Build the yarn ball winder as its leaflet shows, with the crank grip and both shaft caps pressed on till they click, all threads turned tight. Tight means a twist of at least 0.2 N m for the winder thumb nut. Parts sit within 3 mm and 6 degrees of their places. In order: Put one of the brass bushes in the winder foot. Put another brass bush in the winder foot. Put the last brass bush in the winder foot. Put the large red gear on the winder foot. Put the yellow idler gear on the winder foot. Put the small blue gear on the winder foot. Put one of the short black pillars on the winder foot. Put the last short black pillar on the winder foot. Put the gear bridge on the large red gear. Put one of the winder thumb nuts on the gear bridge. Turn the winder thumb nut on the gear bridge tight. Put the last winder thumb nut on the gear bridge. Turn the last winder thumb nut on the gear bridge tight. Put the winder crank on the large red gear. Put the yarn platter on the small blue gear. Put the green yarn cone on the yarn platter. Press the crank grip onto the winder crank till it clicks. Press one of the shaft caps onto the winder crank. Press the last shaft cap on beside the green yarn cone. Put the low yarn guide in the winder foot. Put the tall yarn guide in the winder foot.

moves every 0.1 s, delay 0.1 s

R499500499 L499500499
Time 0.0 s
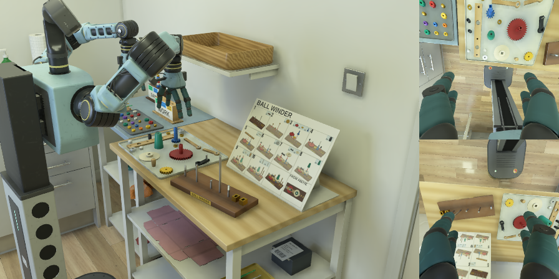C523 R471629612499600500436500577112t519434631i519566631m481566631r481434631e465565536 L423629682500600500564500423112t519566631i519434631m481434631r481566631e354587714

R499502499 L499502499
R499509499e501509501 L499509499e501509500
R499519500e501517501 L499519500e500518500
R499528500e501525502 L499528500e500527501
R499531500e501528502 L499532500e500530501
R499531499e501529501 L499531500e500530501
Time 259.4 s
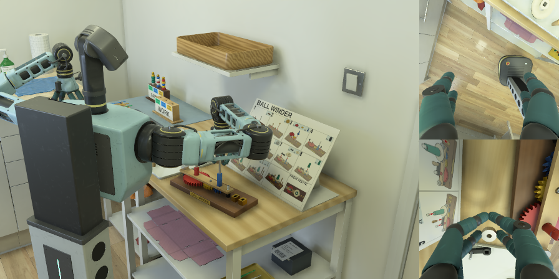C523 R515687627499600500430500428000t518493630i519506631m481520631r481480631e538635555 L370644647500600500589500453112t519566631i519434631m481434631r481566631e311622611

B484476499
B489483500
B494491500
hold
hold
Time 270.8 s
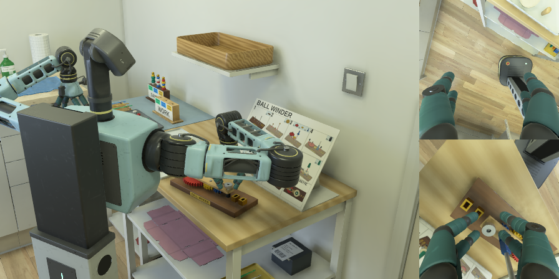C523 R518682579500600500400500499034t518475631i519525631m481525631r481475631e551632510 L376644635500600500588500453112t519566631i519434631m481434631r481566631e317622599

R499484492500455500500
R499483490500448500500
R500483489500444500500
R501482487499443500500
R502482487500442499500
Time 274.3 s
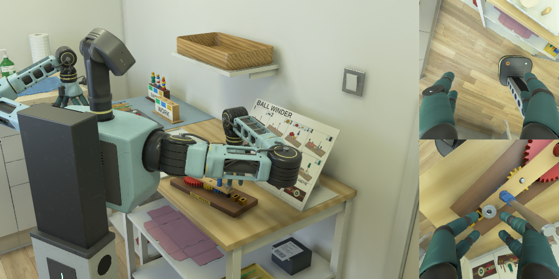C523 R523683584500600500488500599033t518476631i519525631m481525631r481475631e551634513 L376644635500600500588500453112t519566631i519434631m481434631r481566631e317622599

hold
hold
hold
R500500499
R500505499500500499500
R500510499
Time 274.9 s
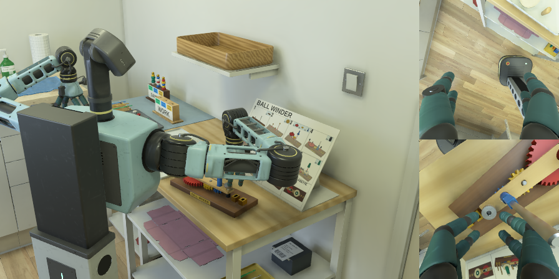C523 R523683584500600500486500599033t518476631i519525631m481525631r481475631e551634513 L376644635500600500588500453112t519566631i519434631m481434631r481566631e317622599

R499512499
R499511499
R499507499500500500500
hold
hold
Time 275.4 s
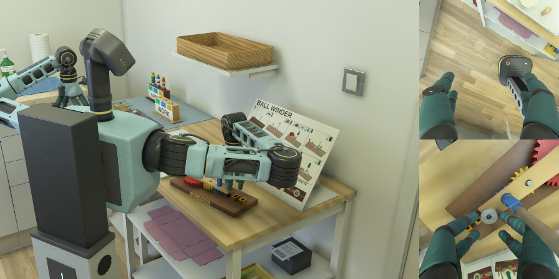C523 R523687584501600500486500599033t518476631i519525631m481525631r481475631e551635513 L376644635500600500588500453112t519566631i519434631m481434631r481566631e317622599

hold
R500500499
hold
Rt500505500i500494500m500495500r500505500
R500500498500503500500
R500500498500509500500t500505500i500494500
R500500495500527500500t500504500i500499500m500495500r500505500
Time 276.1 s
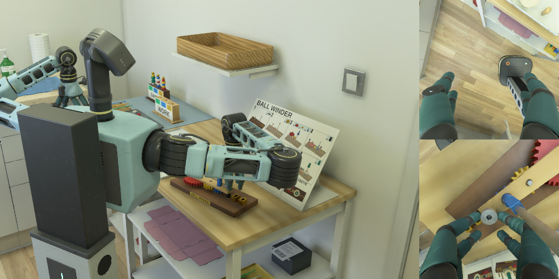C523 R523687584501600500487500599025t518479631i519521632m481521631r481479631e551635513 L376644635500600500588500453112t519566631i519434631m481434631r481566631e317622599

R499500492500546500500t500506499i500490497m500492498r500508498
R498500489500562500500t500518492i500471486m500474488r500526488
R496499488501570501500t500527485i500458473m500463476r500537476
R494499489501573501500t500524488i500462478m500473483r500527483
R492499490501574501500t500520491i500467482m500485491r500515491
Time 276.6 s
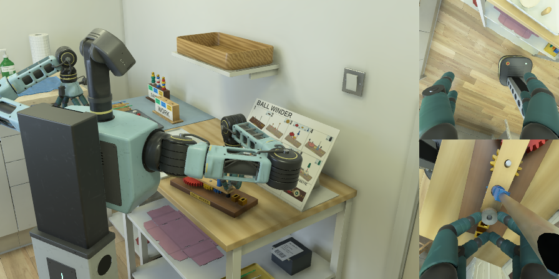C523 R523688581501600500549500587020t518483630i519519631m481505625r481495625e551635511 L376645635500600500588500453112t519566631i519434631m481434631r481566631e317622599

R490499492500575501500t500517492i500469484m500487493r500513493e500498498
R489499494500575501500t500516493i500471486m500489494r500511494
R488499496500575501500t501515494i500472487m500490495r500510495
R488499497500571500500i500473487
R491499498500553500500m500491495r500510495
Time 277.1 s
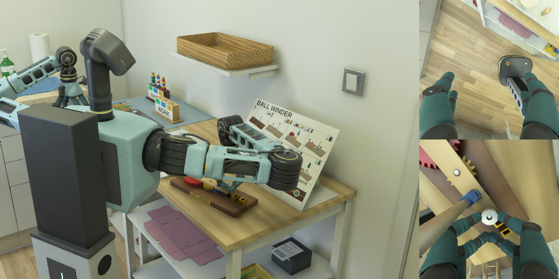C523 R519688579500600499600500508021t519482630i519519631m481506626r481494626e551635510 L376644635500600500588500453112t519566631i519434631m481434631r481566631e317622599

R494499499500532500500t500515494i500474488r500509495
hold
hold
hold
hold
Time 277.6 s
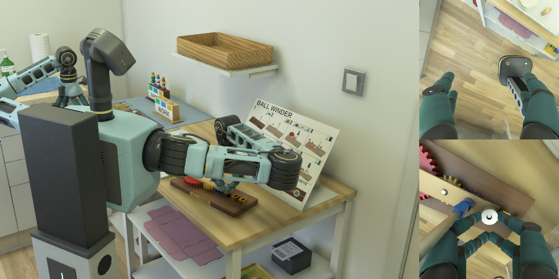C523 R517688579500600499596500471021t519482630i519519631m481506626r481494626e551636511 L376645635500600500588500453112t519566631i519434631m481434631r481566631e317622599

R500499498500499500500t500511496i500480492m500493497r500507497
R500499498500494500500t500504499i500493498m500498499r500502499
R503499498500476500500t500499500i500501500m500501500r500499500
R507499498500455500500t500497500i500503500m500503500r500497500
R510499499500437500500t500497500i500503500m500503500r500497500
R511499501500429500500
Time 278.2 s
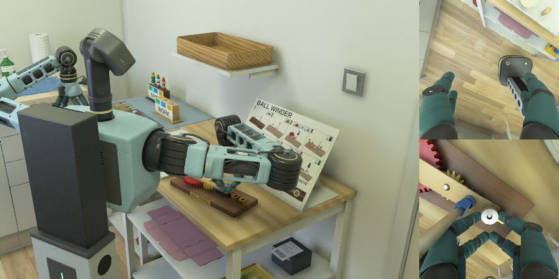C523 R518687579500600499599500488025t519480630i519522631m481508626r481493626e551636511 L376644635500600500588500453112t519566631i519434631m481434631r481566631e317622599

R511500503500425500500t500500499
R510500505500424500500t499500500m500507502r500493502
R509500507500424500500t500499501m500510504r500490504e500497506
R507499509500424499500m500511504r500489504
R505499510500424499500t500499501
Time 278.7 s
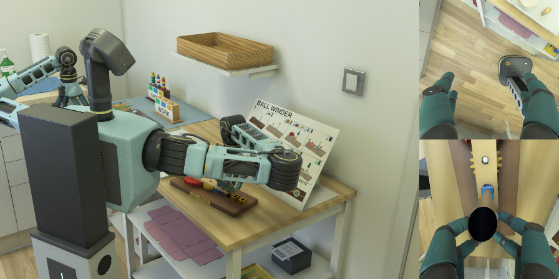C523 R522688580500600499567501574029t519478630i519523631m481514628r481486628e551635510 L376645635500600500588500453112t519566631i519434631m481434631r481566631e317622599

R503499510500427499500m500505501r500495501
R501499508500446500500m500503501
R500499504500467500500
hold
R500500500r500499500
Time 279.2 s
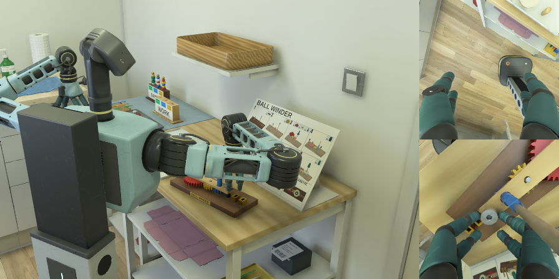C523 R523687584500600500488500599030t519477631i519523631m481522631r481478631e551635513 L376645635500600500588500453112t519566631i519434631m481434631r481566631e317622599

hold
hold
hold
R500499499500503500500t500505500i500494500m500495500r500504501
R500499497500509500500
R500499494500527500500t500505500i500494500m500495500r500504500
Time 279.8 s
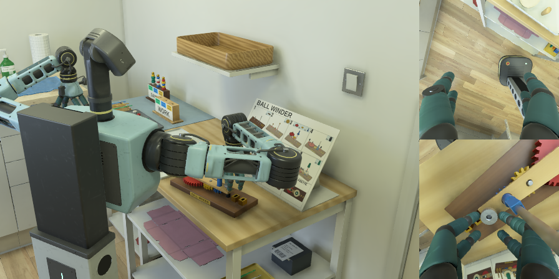C523 R523687584500600500486500599028t519478631i519523631m481522631r481478631e551635514 L376645635500600500588500453112t519566631i519434631m481434631r481566631e317622599

R499500491500547500500t500505498i500493498m500494498r500506498
R498500489500562500500t500514494i500479491m500482492r500519492
R496500489500570500500t500521491i500468484m500472486r500528486
R494500489501573500500t500518492i500471486m500479489r500521489
R492499490501574500500t500516494i500474488m500490495r500510495e500497495
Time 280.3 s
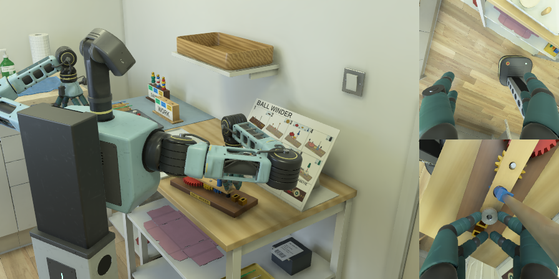C523 R523688582500600499541500591021t519482631i519519631m481505626r481494626e551635511 L376645635500600500588500453112t519566631i519434631m481434631r481566631e317622599

R490499492501575500500t500514494i500476489m500493496r500508496
R489499494500575501500t500513495i500478490m500494497r500506497
R488499496500575501500t500512495i500479491m500495497r500505497
R489499498501571501500t500512496m500495498r500505498
R491499499501553501500
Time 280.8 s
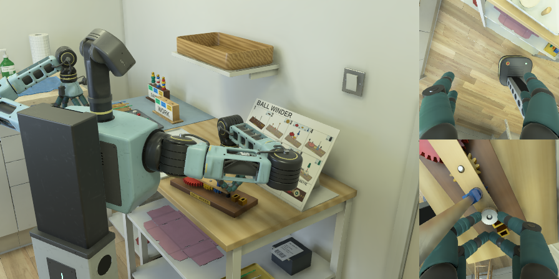C523 R519688579500600499600500509021t519482630i519519631m481506626r481494626e551635511 L376644635500600500588500453112t519566631i519434631m481434631r481566631e317623599

R495499499501532500500i500478490m500494497r500506497
R497499499500515500500
Ri500479491
hold
hold
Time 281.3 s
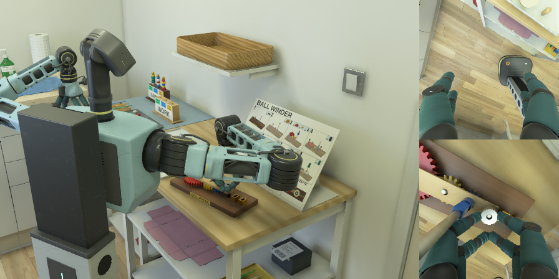C523 R518688579500600499596500472021t519481631i519519631m481506626r481494626e551636511 L376644635500600500588500453112t519566631i519434631m481434631r481566631e317623599

hold
R500499498500499500500t500509497i500484494m500496498r500504498
R500499498500494500500t500503499i500495498m500499499r500501499
R503499498500476500500t500499500i500501500m500501500r500499500
R507499498500455500500t500497500i500503500m500503500r500497500
R510499499500438500500t500496500i500503500m500504500r500496500
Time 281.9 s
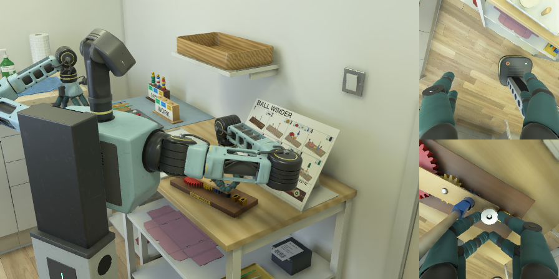C523 R518688579500600499597500477024t519481631i519521631m481507626r481493627e551636511 L376645635500600500588500453112t519566631i519434631m481434631r481566631e317623599

R511500501500429500500
R511500504500425500500t500499500e500496501
R510500506500424500500m500507502r500494502
R509499507500424499500m500509503r500491503
R507500508500424499500m500510504r500491504
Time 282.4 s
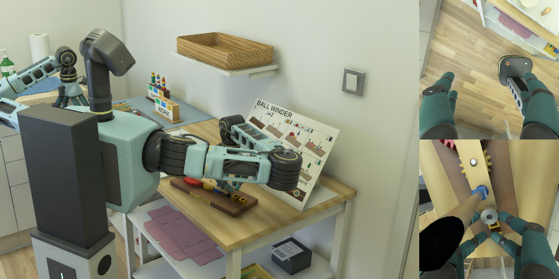C523 R521687580500600499580501559030t519477631i519524631m481511627r481488627e551635510 L376644635500600500588500453112t519566631i519434631m481434631r481566631e317622599

R505500510500424499500m500508503r500493503
R503500510500427500500r500495502
R501499508500446500500
R500499504500467500500
Rm500501500
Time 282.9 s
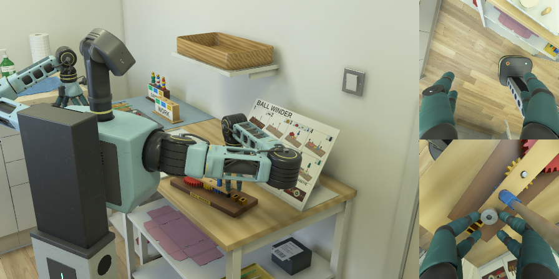C523 R523688584500600500499500600030t519477631i519524631m481522631r481478631e551635513 L376645635500600500588500453112t519566631i519434631m481434631r481566631e317622599

hold
hold
hold
R500500499500503500500t500504500i500495500m500496500r500505500
R500500498500509500500
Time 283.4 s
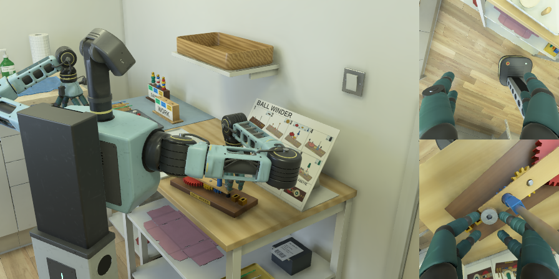C523 R523687584500600500486500599030t519477631i519524631m481523631r481478631e551635513 L376644635500600500588500453112t519566631i519434631m481434631r481566631e317622599

R500500495500527500500t500504500i500495500m500496500r500505500
R499500491500546500500t500505499i500491498m500493498r500508498
R498500489500562500500t500517493i500473488m500476489r500525488
R496500488500570500500t500527486i500460475m500463477r500537476
R494500489501573500500t500524488i500463477m500472482r500528481e500497493
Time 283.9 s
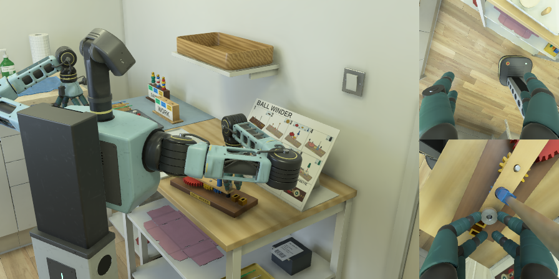C523 R523688582500600499532501595021t519482630i519519631m481507626r481495626e551635512 L376645635500600500588500453112t519566631i519434631m481434631r481566631e317622599

R492499490501575500500t500520491i500467482m500483490r500517490e500497495
R490499492501575501500t500518492i500470484m500486492r500514492e500497497
R489499494501575501500t500516493i500472486m500487493r500512493
R488499496501575501500t500516494i500473487m500488494r500511494
R488499498500571501500t500515494i500474487m500489494
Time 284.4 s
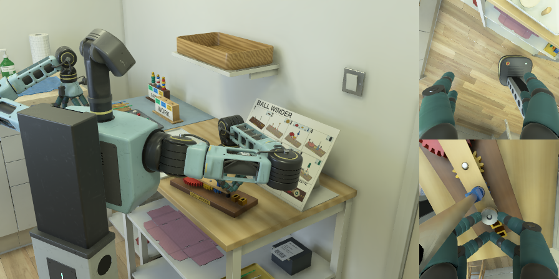C523 R520688579500600500596500528021t519482630i519519631m481506626r481495626e551635510 L376645635500600500588500453112t519566631i519434631m481434631r481566631e317623599

R491499499500553501500i500474488m500489495r500510494
R494499499500532500500i500475488m500490495
Rt500514495r500510495
hold
hold
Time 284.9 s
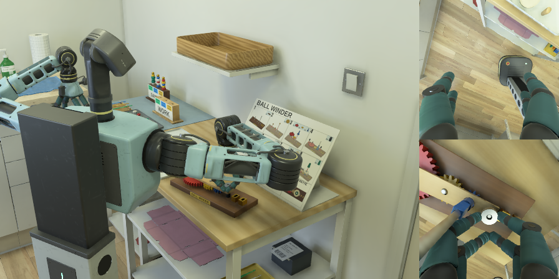C523 R518688579500600499596500472021t519482630i519519631m481507626r481495626e551636511 L376645635500600500588500453112t519566631i519434631m481434631r481566631e317623599

hold
Ri500476489m500491495r500509495
Rt500511496i500482492m500493496r500507496
R500499498500499500500t500504499i500494498m500498499r500502499
R501499498500494500500t500499500i500501500m500501500r500499500
R504499498500476500500t500497500i500503500m500503500r500497500
R507499498500455500500t500496500i500503500m500503500r500497500
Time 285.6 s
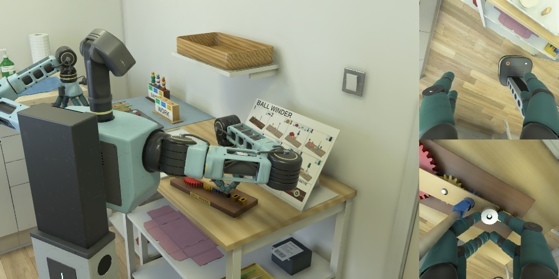C523 R518688579500600499597500474024t519480630i519521631m481508627r481494627e551636511 L376645635500600500588500453112t519566631i519434631m481434631r481566631e317623599

R510500499500438500500
R511500501500429500500t500499500
R511500504500426500500t500501500i500499500m500507502r500492502
R510499506500424500500t500501500i500499500m500509503r500489503e500496504
R509499508500424499500t500500501m500510504r500489504
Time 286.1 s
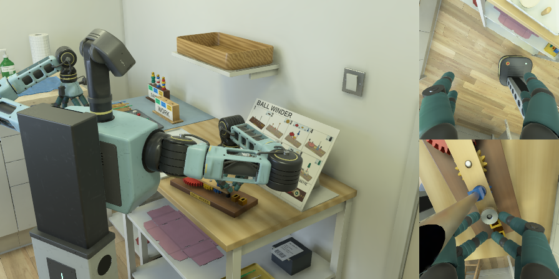C523 R521688580500600499580500559028t519478630i519523631m481515628r481486628e551635510 L376644635500600500588500453112t519566631i519434631m481434631r481566631e317623599

R507499509500424499500m500507503r500492503
R505500510500424499500m500505502r500495502
R503500510500427499500t500499500i500501500r500497501
R501500507500446500500r500498500
R500499504500467500500
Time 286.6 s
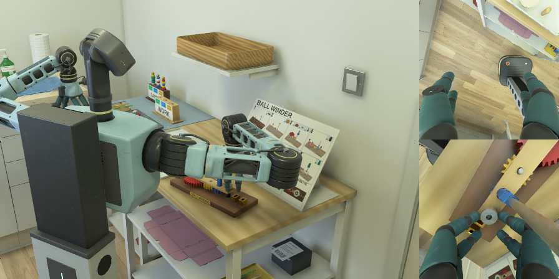C523 R523688583501600500506500600029t519477631i519523631m481522631r481478631e551635512 L376645635500600500588500453112t519566631i519434631m481434631r481566631e317622599

Rm500501500r500499500
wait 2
R500500499
hold
Rt500505500i500495500m500495500r500505500
R500500499500503500500
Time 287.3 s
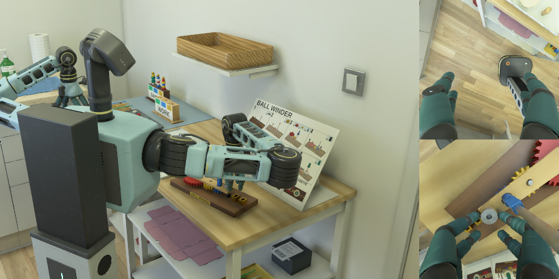C523 R523688584500600500486500599030t519477631i519523631m481523631r481477631e551635513 L376645635500600500588500453112t519566631i519434631m481434631r481566631e317622599

R500500498500509500500t500505500i500495500m500495500r500505500
R500500495500527500500t500505499i500492498m500493498r500507498
R499500491500546500500t500516493i500476489m500478490r500522490
R498500489500562500500t500524488i500464480m500467481r500533481
R496499488500570500500t500521490i500468483m500476486r500523486
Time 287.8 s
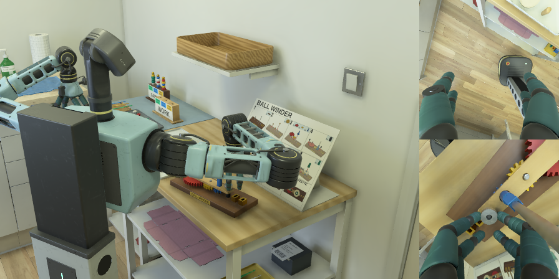C523 R523688583500600500507500600022t519481631i519519631m481512629r481488629e551635513 L376645635500600500588500453112t519566631i519434631m481434631r481566631e317622599

R493499489500573500500t500518493i500471486m500487493r500513493
R492499490501575500500t500516493i500473487m500489494r500511494
R490499492501575500500t500515494i500475488m500490495r500509495e500499497
R489499494501575501500t500514494i500476489m500491495e500498499
R488499496501575501500t500514495i500477490m500492496r500508496e500499502
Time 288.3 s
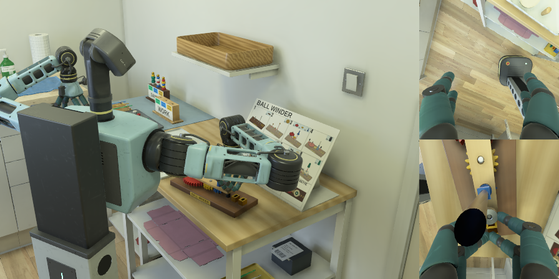C523 R521688580501600499584500554021t519482630i519519631m481506626r481495626e551636510 L376644635500600500588500453112t519566631i519434631m481434631r481566631e317622599

R489499498501571501500t500513495e500500504
R491499499500553501500r500507496
R495499499500532501500i500478490
hold
hold
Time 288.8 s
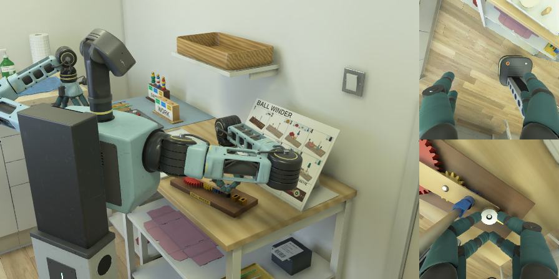C523 R518688579500600499597500476021t518482630i519519631m481506626r481494626e551635511 L376645635500600500588500453112t519566631i519434631m481434631r481566631e317623599

hold
Rt500514495i500477490r500509496
Rt500511496i500482493m500493497r500507497
Rt500504499i500494498m500498499r500502499
R500499498500495500500t500499500i500501500m500501500r500499500
R503499498500476499500t500497500i500503500m500503500r500497500
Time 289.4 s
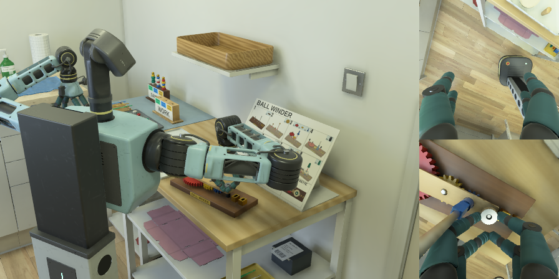C523 R518688579499600499596501472023t519480631i519520631m481507627r481493627e551635511 L376645635500600500588500453112t519566631i519434631m481434631r481566631e317623599

R507499498500455499500t500497500i500503500m500503500r500497500
R510499500500438499500
R511500502500429500500t500501500
R511500504500426500500t500501500m500508502r500492502
R510500505500425500500t500499500m500510503r500490503
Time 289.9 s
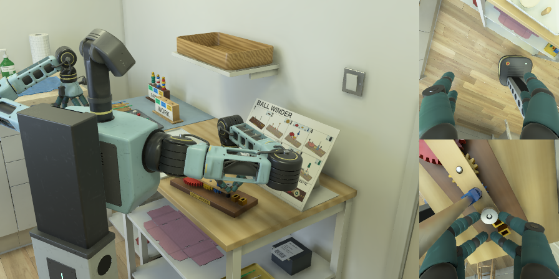C523 R520688579500600499594500534028t519478631i519523631m481510627r481490627e551635510 L376644635500600500588500453112t519566631i519434631m481434631r481566631e317623599

R508500507500424500500m500511503r500490503
R507499509500424499500e500499508
R505499510500424499500m500505502r500495502e500499510
R503499510500427499500e500498511
R501500507500446500500
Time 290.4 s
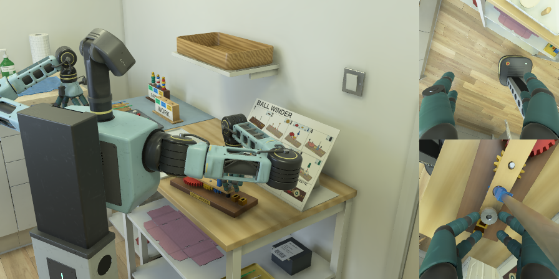C523 R523688583500600500515500599030t519477631i519523631m481522631r481479631e551635512 L376644635500600500588500453112t519566631i519434631m481434631r481566631e317622599

R500500504500467500500
Rr500499500
hold
hold
hold
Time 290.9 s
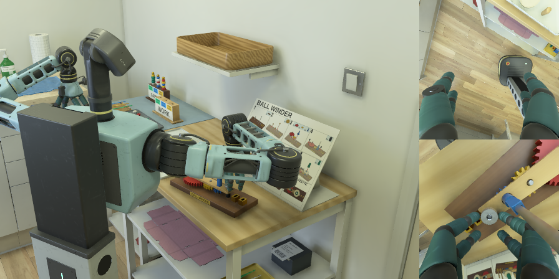C523 R523688584500600500486500599030t519477631i519523631m481523631r481477631e551635513 L376644635500600500588500453112t519566631i519434631m481434631r481566631e317622599

R500499499500503500500t500504500i500495500m500495500r500504500
R500499498500509500500
R500499495500527500500m500495500r500504500
R499500491500546500500t500500501i500498500m500499500r500501500
R498500489500562500500t500513496i500479492m500481492r500519493
R496500488501570500500t500524488i500463479m500465479r500534480
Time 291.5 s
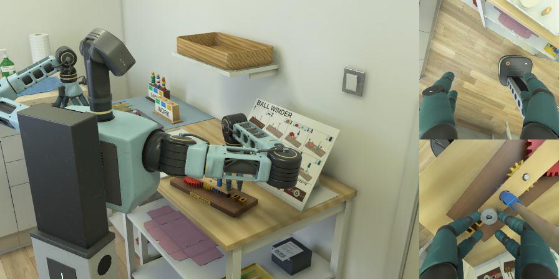C523 R523688583500600499515501599025t518480631i519521631m481518631r481481631e551635512 L376645635500600500588500453112t519566631i519434631m481434631r481566631e317622599

R494500489501573500500t500527485i500459473m500463475r500537476
R492499490501574500500t500522489i500464479m500480487r500521487
R490499492500575501500t500519491i500468482m500484490r500517490
R489499494500575501500t500517493i500469484m500485492r500515492e500499501
R488499496500575501500t500517493i500471485m500486492r500514492e501499501
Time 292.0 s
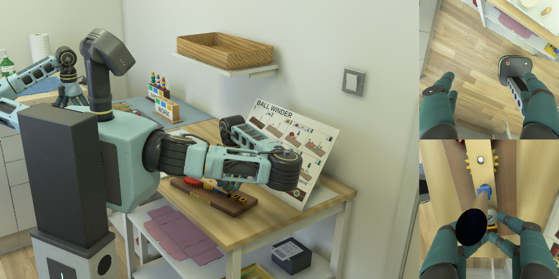C523 R521688580501600500584500554020t518482630i519519631m481504626r481494626e551636510 L376645635500600500588500453112t519566631i519434631m481434631r481566631e317622599

R488499497501571501500m500487492e500499503
R491499498501553500500t500516494i500472486m500487493r500513493
R495499499500532500500
R497499499500515500500m500488493
Rt500516494i500473487r500512494
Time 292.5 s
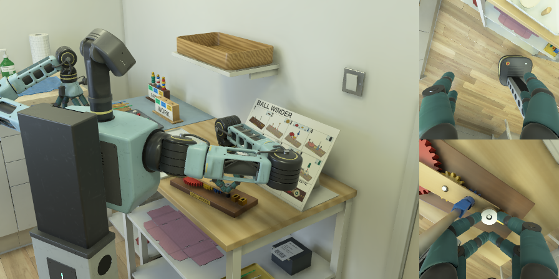C523 R518688579500600499597500474021t518482630i519519631m481505626r481494626e551636511 L376645635500600500588500453112t519566631i519434631m481434631r481566631e317623599

Rt500515494m500489494
hold
Ri500474488r500511494
Rt500511496i500480492m500492496r500508496
R500499498500498500500t500504499i500493498m500497499r500503499
R500499498500494500500t500499500i500501500m500501500r500499500
